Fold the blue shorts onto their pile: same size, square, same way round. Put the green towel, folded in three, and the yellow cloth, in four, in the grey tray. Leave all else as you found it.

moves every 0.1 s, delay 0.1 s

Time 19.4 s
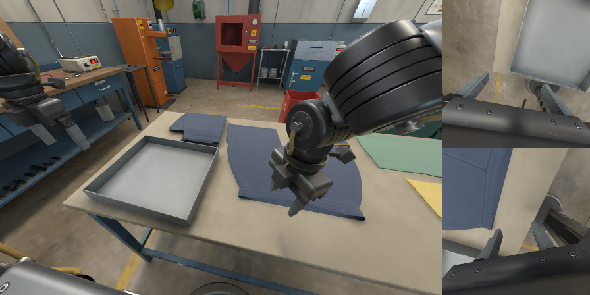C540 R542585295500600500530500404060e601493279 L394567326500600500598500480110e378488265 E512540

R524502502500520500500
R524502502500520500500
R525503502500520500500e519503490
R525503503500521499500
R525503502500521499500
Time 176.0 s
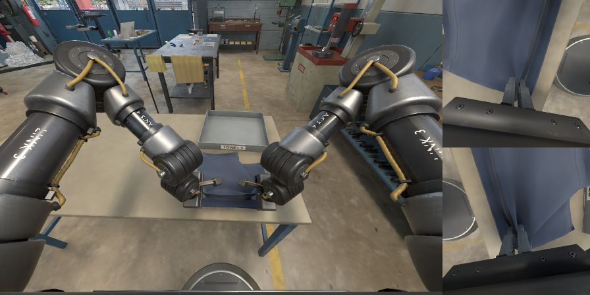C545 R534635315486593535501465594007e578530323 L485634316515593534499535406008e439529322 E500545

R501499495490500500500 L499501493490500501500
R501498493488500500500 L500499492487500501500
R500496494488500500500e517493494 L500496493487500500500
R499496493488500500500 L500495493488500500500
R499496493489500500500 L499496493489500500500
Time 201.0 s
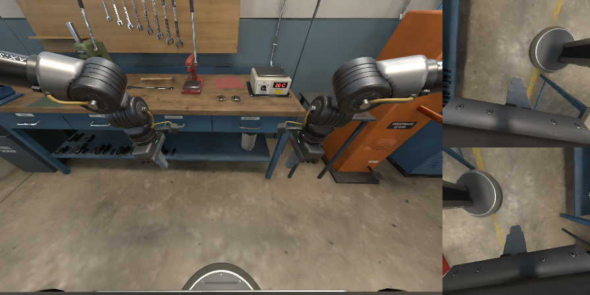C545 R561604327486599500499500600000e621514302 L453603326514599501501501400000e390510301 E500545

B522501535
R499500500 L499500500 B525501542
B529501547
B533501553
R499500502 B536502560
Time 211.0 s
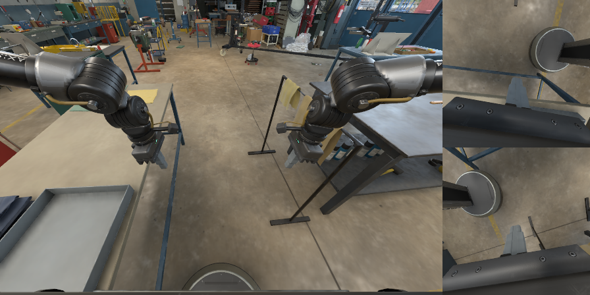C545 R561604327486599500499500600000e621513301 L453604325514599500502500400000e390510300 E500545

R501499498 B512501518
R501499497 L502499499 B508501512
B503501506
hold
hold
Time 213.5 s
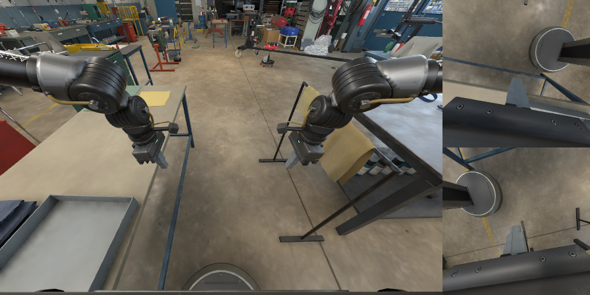C545 R561604327486599500499500600000e622513299 L453604325514599500501500400000e391510301 E500545

B538499495
B540499495
B543499496
B546499497
B549499497
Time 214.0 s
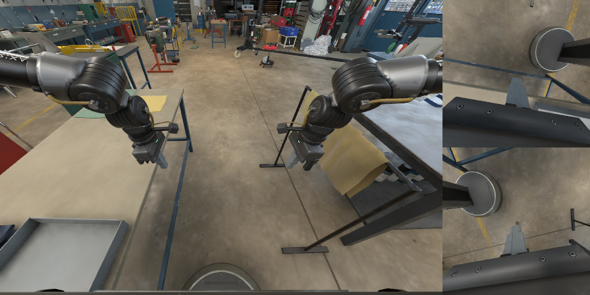C545 R561604327486599500499500600000e622513299 L453604326514599500501500400000e391510301 E500545

B551499498
B554499499
B556499499
B559499500
B562499501
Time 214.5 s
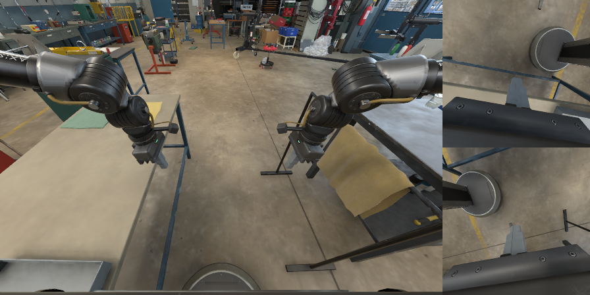C545 R561604327486599500499500600000e622513299 L453604326514599500501500400000e391510301 E500545

B563499502
B565499502
B568499502
B568499502
B570499502
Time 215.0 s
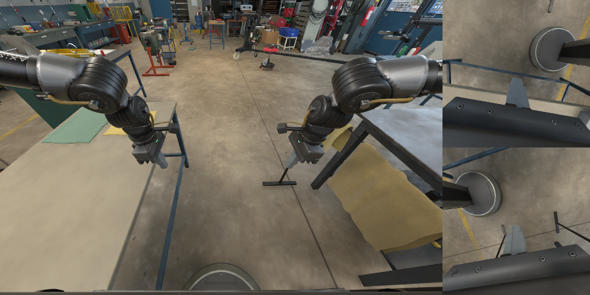C545 R561604327486599500499500600000e622513299 L453604325514599500501500400000e391510301 E500545

B572499502
B573500502
B575500502
B576500501
B576499500
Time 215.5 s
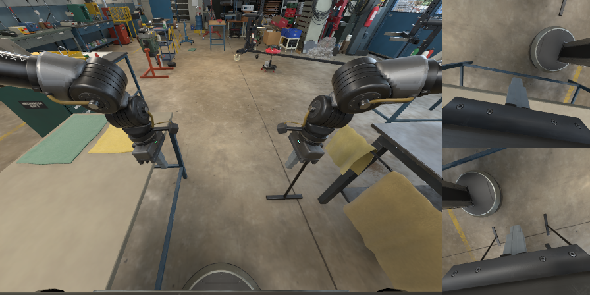C545 R561604327486599500499500600000e622513295 L453604325514599500501500400000e391510297 E500545

B577500500
B577500501
B579500501
B578500499
B579500500
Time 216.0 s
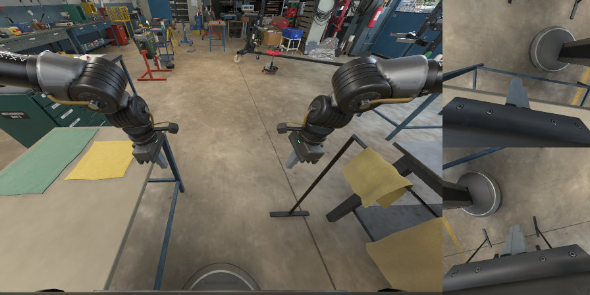C545 R561604327486599500499500600000e622513295 L453604325514599500501500400000e391510296 E500545

B579500500
B579500500
B578500500
B576500500
B577500500
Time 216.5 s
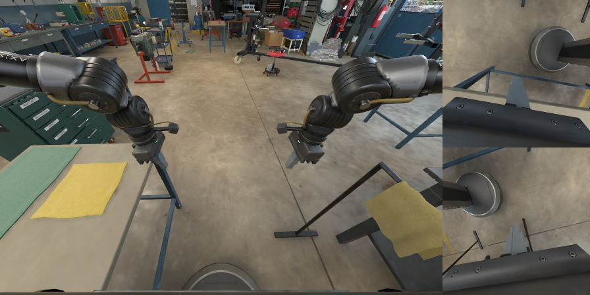C545 R561604327486599500499500600000e622513299 L453604325514599500501500400000e391510301 E500545

B575500500
B575500500
B575500500
B573500500
B570500500
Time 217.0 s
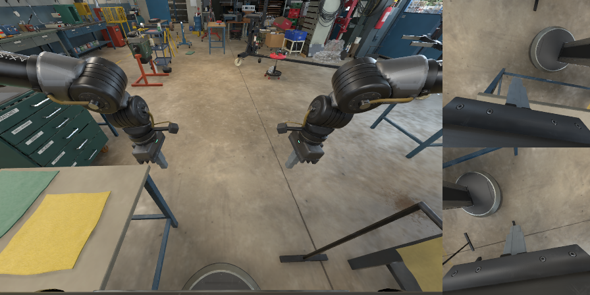C545 R561604327486599500499500600000e622513298 L453604325514599500501500400000e391510300 E500545

B570500500
B569499499
B566499499
B564500501
B564500503
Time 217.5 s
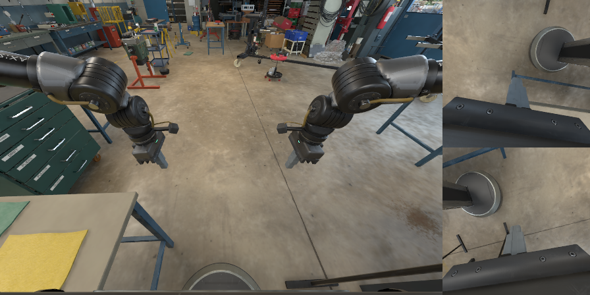C545 R561604327486599500499500600000e621513299 L453604325514599500501500400000e391510300 E500545

B561500501
B558500500
B556500500
B553500500
B550500500
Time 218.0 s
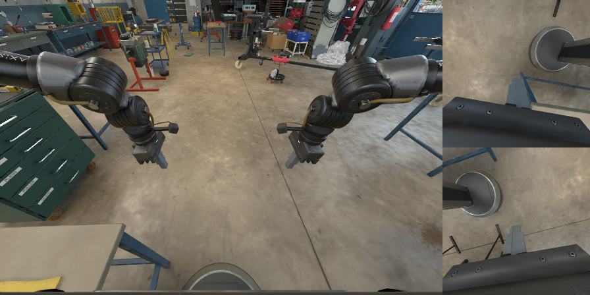C545 R561604327486599500499500600000e622513298 L453604325514599500501500400000e391510300 E500545

B548500500
B544500500
B542500500
B539500500
B536500499
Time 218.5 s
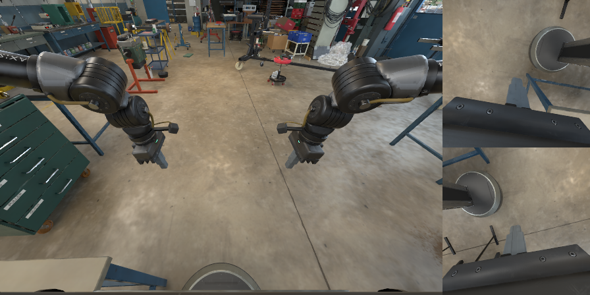C545 R561604327486599500499500600000e622513298 L453604325514599500501500400000e391510300 E500545

B534500500
B530500500
B526500500
B523500500
B520500500
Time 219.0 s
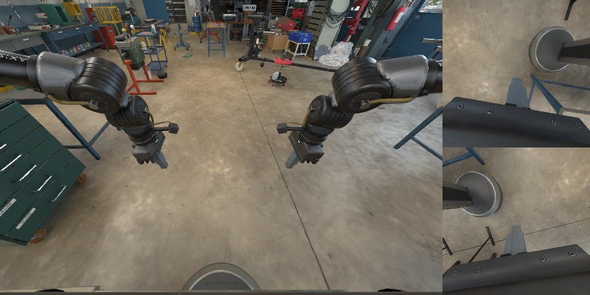C545 R561604327486599500499500600000e622513298 L453604325514599500501500400000e391510300 E500545

B517500499
B513500499
B510500499
B506500499
B503500499
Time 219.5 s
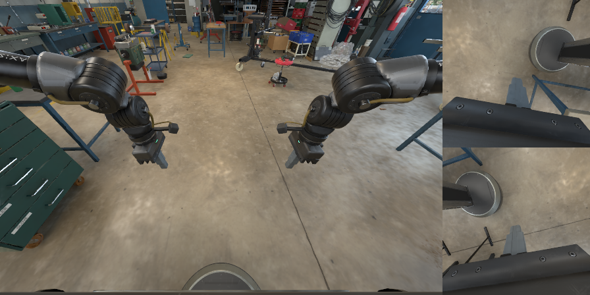C545 R561604327486599500499500600000e622513298 L453604325514599500501500400000e391510300 E500545

B508500499
B521500499
B537500500
B548500501
B552500502
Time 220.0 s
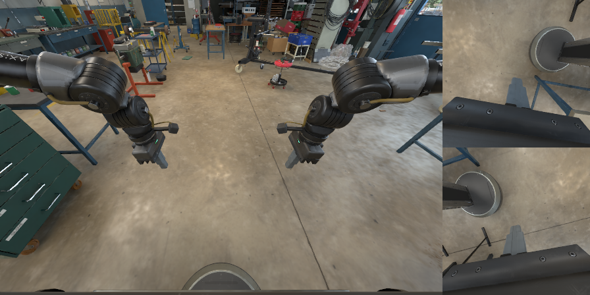C545 R561604327486599500499500600000e622514299 L453603326514599501501500400000e391510301 E500545

B549500502
B537500501
B521500501
B507500502
B503500505
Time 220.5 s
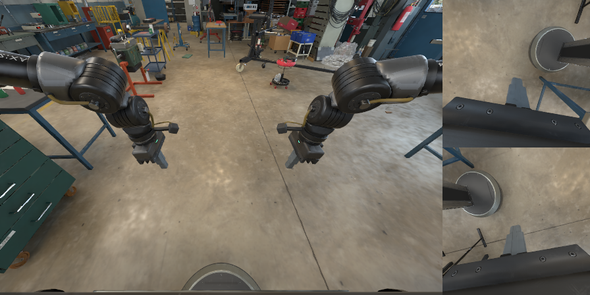C545 R561604326486599499499501600000e622513298 L453604325514599500501500400000e391510300 E500545

B506500511
B512500519
B516500527
B520500534
R498500500 B523501541
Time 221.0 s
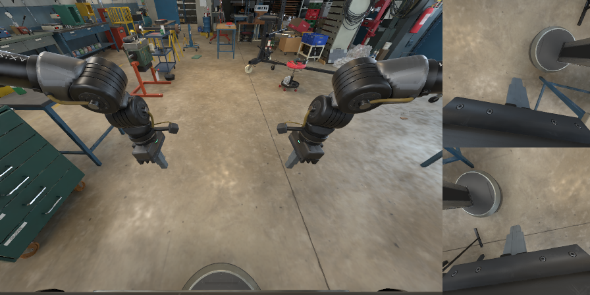C545 R561604327486599500499500600000e622513298 L453604325514599500501500400000e391510300 E500545

L498499498 B527501547
B531501553
B533502557
B536502564
R499499501 B540502568
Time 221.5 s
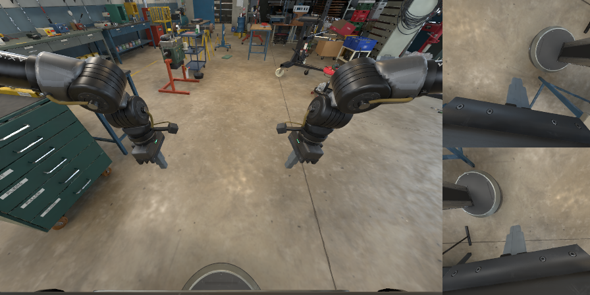C545 R560604327486599500499500600000e621513299 L452604325514599500501500400000e391510300 E500545

B542503571
B544503576
B546504579
B548504581
B548504582
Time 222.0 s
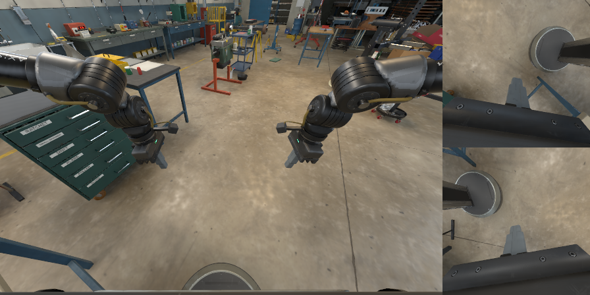C545 R560604327486599500499500600000e621513299 L452604325514599500501500400000e391510300 E500545

B549504583
R499500499 L499500499 B550504585
B550504585
B550504585
B550505585
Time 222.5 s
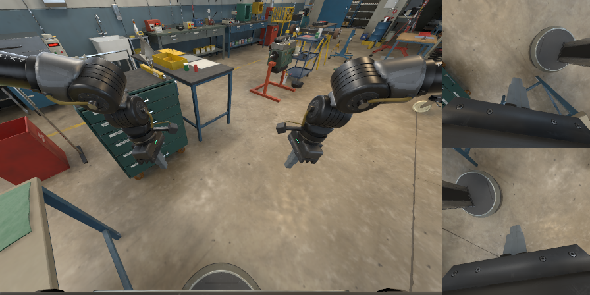C545 R560604327486599499499500600000e621513299 L452604325514599500501500400000e391510300 E500545

B550505584
B549504581
B548504577
B545504575
B544504574
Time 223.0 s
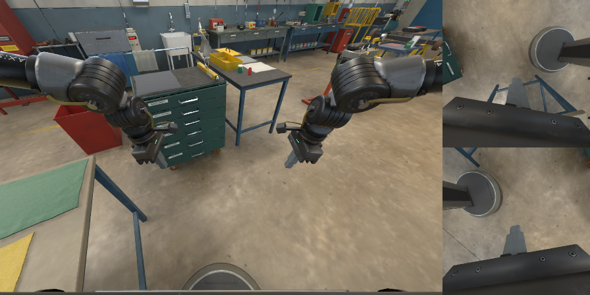C545 R560604327486599499499500600000e621513299 L452604325514599500501500400000e391510300 E500545

B541504570
B539503565
B536503559
B534503554
L501499499 B530502550
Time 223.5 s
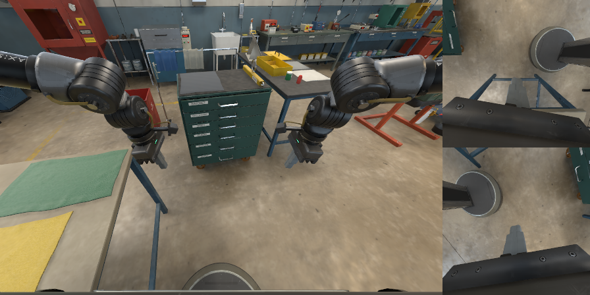C545 R560604327486599499499500600000e623513294 L453604325514599500501500400000e393510301 E500545

R500499499 B526502542
R501499498 B522502537
B519502531
L501499499 B515501524
B511501517
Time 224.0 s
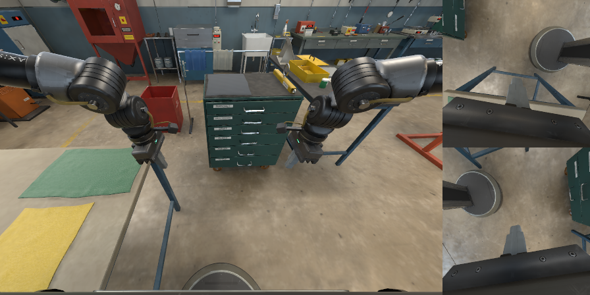C545 R561604327486599500499500600000e622513299 L453604325514599500501500400000e391510300 E500545

R502500499 B507501512
L501500499 B504501507
hold
hold
hold
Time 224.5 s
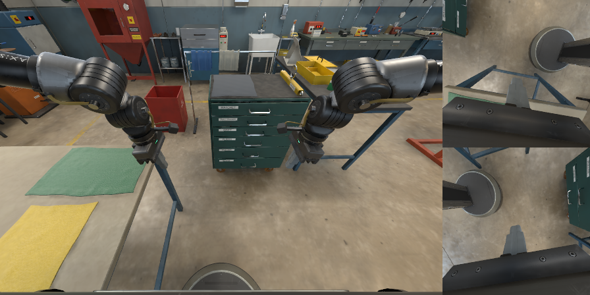C545 R561604327486599500499500600000e622514299 L453604325514599500501500400000e391510301 E500545

hold
hold
hold
hold
hold
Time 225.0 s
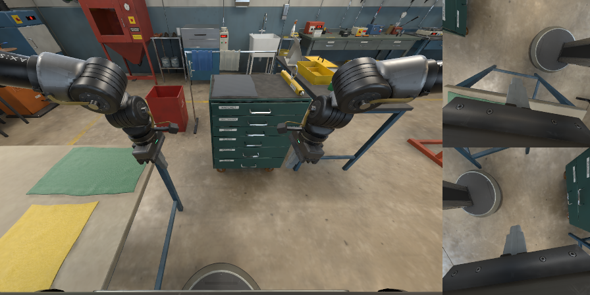C545 R561604327486599500499500600000e622514299 L453604325514599500501500400000e391510301 E500545

B501500500
B506500500
B514500500
B523500498
B531500494
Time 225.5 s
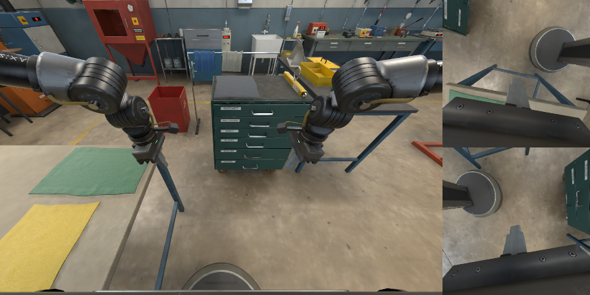C545 R561604327486599500499500600000e622514300 L453604326514599501501500400000e391510302 E500545

B539499493
B546499493
B552499495
B558499497
B563498498
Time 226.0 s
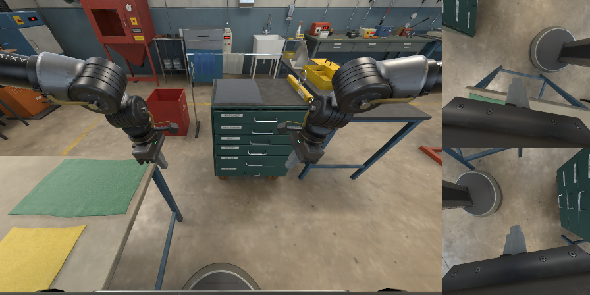C545 R561604327486599500499500600000e622514299 L453604326514599500501500400000e391510301 E500545

B567498499
B571498501
B571499504
B572499505
B572499505
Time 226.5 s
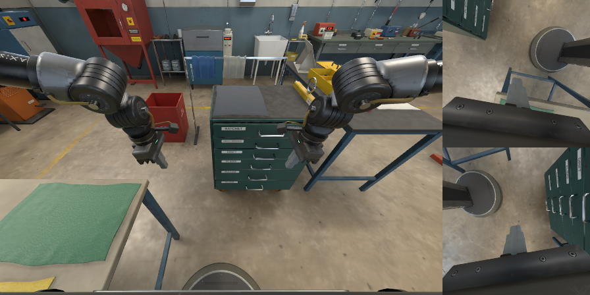C545 R561604327486599500499500600000e622514298 L453604325514599500501500400000e391510300 E500545

B571499504
B568499505
B564499505
B560499506
B555500506
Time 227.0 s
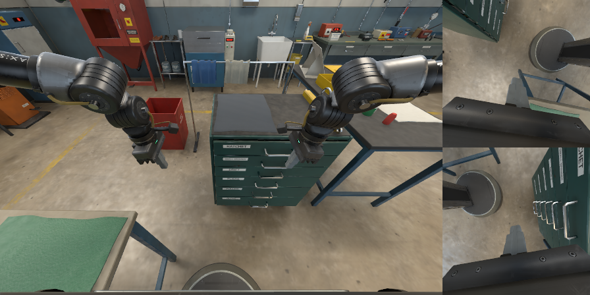C545 R561604327486599499499500600000e622513298 L453604325514599500501500400000e391510300 E500545

B550500505
B543499503
B535499502
B526499503
B518499503
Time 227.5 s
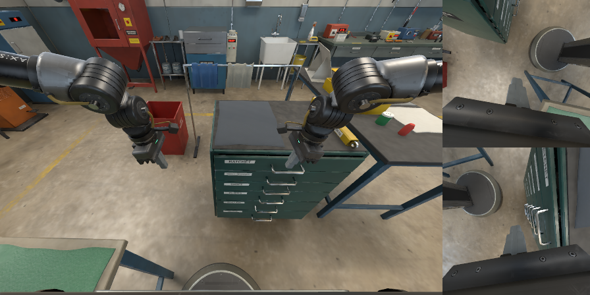C545 R561604326486599499499501600000e622513296 L453604325514599500501500400000e391510298 E500545

B510499502
B503499502
B500499505
B499499509
B500499516
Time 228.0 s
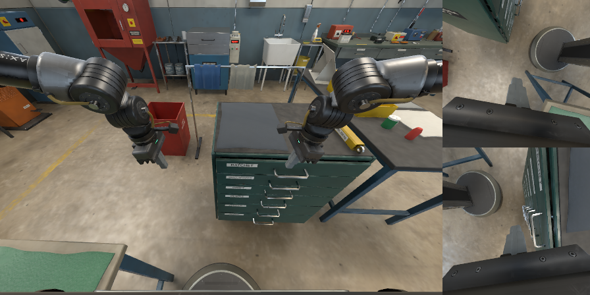C545 R561604327486599500499500600000e622514299 L453604325514599500501500400000e391510301 E500545

B500499523
B500499530
L498500500 B500499536
R499499500 B500499541
R499500500 B500499547
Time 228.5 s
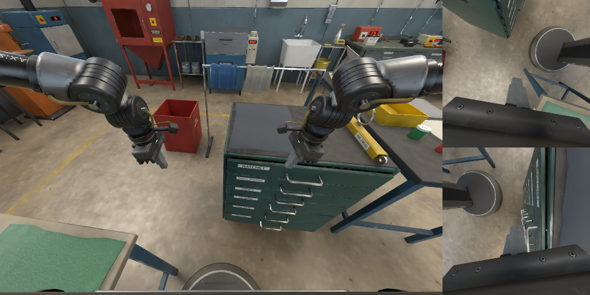C545 R561604327486599500499500600000e622514299 L453604325514599500501500400000e391510301 E500545

R499500500 B500499553
B500499559
B501499563
L499500499 B501499567
B501499571
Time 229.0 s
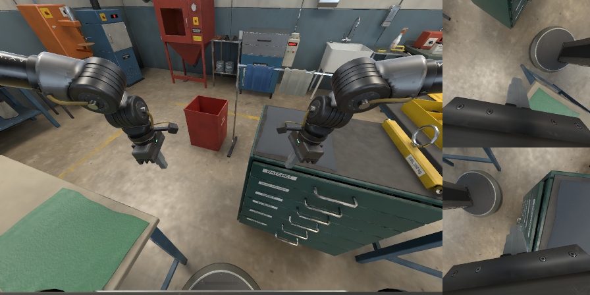C545 R561604327486599500499500600000e622514299 L453604325514599500501500400000e391510300 E500545

R499500500 B500499574
B500499576
B501499580
B501499581
B501499585
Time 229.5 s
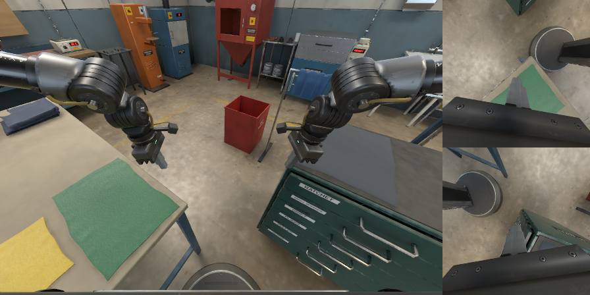C545 R560604327486599500499500600000e621514299 L453604325514599500501500400000e391510300 E500545

B501499587
L499500499 B501499588
B501499588
B501499588
B501499587
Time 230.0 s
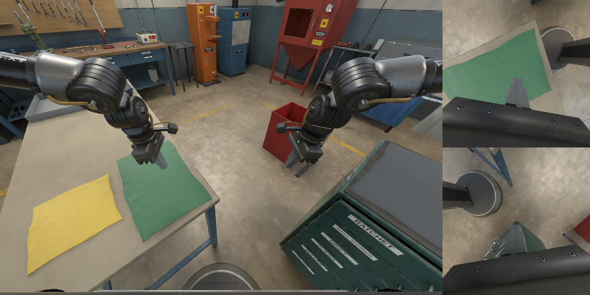C545 R560604327486599500499500600000e622514299 L452604325514599500501500400000e391510300 E500545

B501499587
B501499585
B501499582
B501499581
B502499578
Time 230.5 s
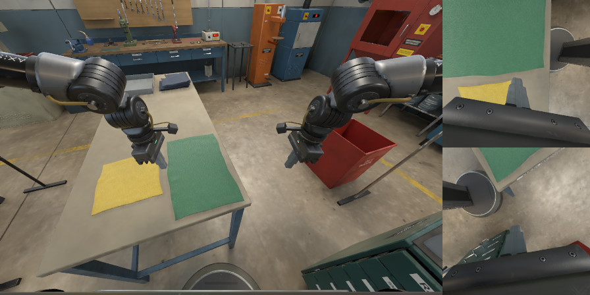C545 R560604327486599500499500600000e622514299 L452604325514599500501500400000e391510300 E500545

B502498575
B501498572
B501498568
L500499499 B501498562
B502498557
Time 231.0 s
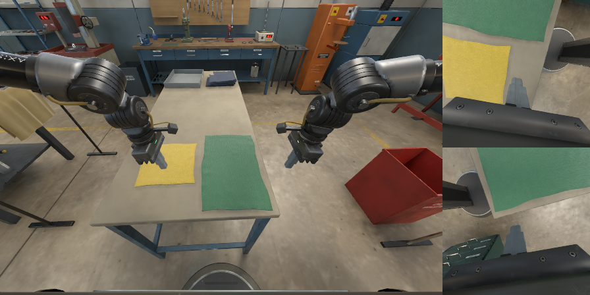C545 R561604327486599500499500600000e622514299 L453604325514599500501500400000e391510300 E500545

B501498553
R501500500 B501498548
L501500500 B501498542
B501498537
B501498531
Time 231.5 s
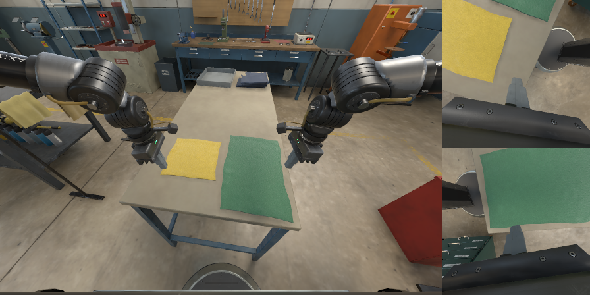C545 R561604327486599500499500600000e622514299 L453604325514599500501500400000e391510301 E500545

R501500500 B501498525
B501498519
B500498513
R501500499 L501500500 B500498506
hold
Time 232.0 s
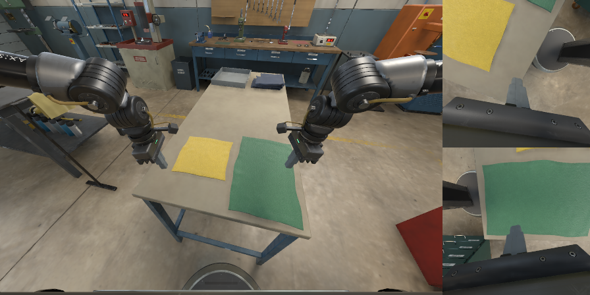C545 R561604327486599500499500600000e622514299 L453604325514599500501500400000e391510301 E500545

hold
hold
hold
hold
hold
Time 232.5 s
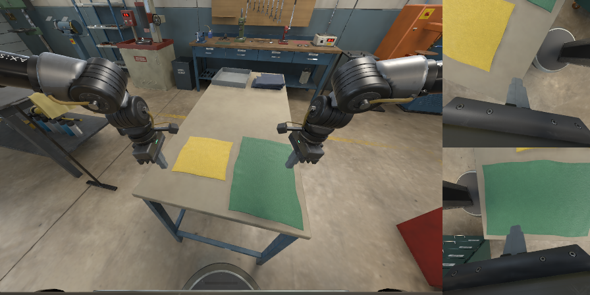C545 R561604327486599500499500600000e622514299 L453604325514599500501500400000e391510301 E500545

hold
R493503502500501500540 L500503503500501500540 B500500500
R484507504 L499507507
R473513507500503499500 L498513513500503501500
R466516509501504499500 L497516516501503501500
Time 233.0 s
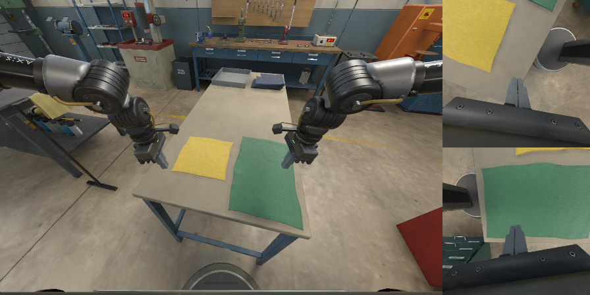C545 R555607328486599500501500600014e617515303 L453606328514599500499500400015e392512303 E500545

R462517511501504499500 L497518517501504501500
R461517510501504499500e461506524 L498518518501504501500
R461517510501504499500 L498518518501504501500
R462518510501504499500 L498517518501504501500
R462518510501504499500 L497517517501504501500
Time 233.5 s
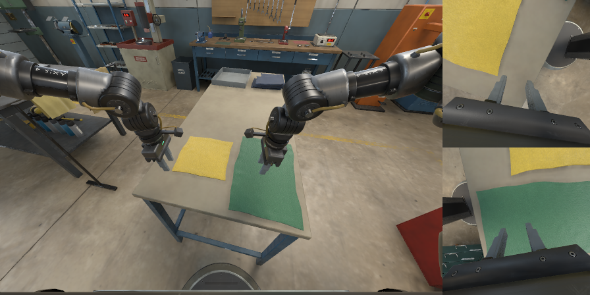C545 R536615333489599502508499600040e597519315 L451615337512599500492501400040e396518308 E500545

R462518510501504499500 L498518517501504501500
R462517510501504500500 L498518517502504501500
R462517510501504500500e459513512 L498517518502504501500
R463517510501504499500 L498517518501503501500e505518509
R462517510501504499500 L498517517501503501500e505520509
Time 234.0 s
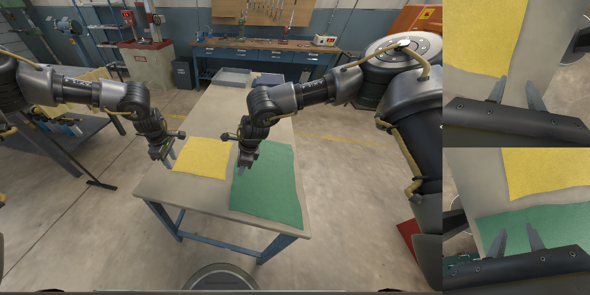C545 R517624338491599504515498599040e576526322 L450624346510599501485503401040e399525312 E500545

R462517510501504499500 L498518517501504501500e506517508
R463519509501503499500 L498518517501504501500e509513508
R474525507501502499500 L499525512e508517508
R486531504 L500531507501501500500e505520507
R495531502500501501500 L500531502
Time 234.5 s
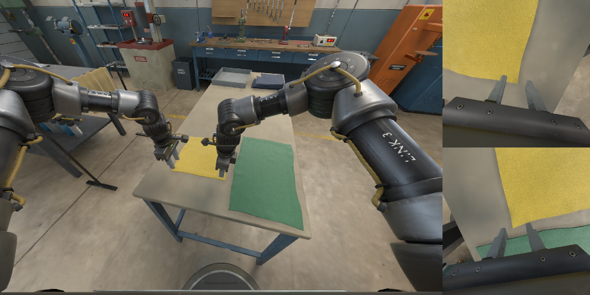C545 R502636342493600505519496598040e559536324 L450636352509600501481503402040e403534317 E500545

R499524501 L500524501
R500513500 L500513500500500500500
hold
hold
hold
